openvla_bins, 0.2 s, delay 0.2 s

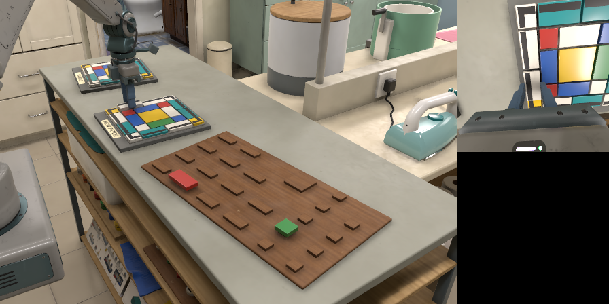R -288 -149 1285, 0 86 51, 51 43 -74, 31. Base. Camera 561, 0 -86 -51

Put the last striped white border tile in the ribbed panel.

128 129 129 128 128 128 0 128 128 128
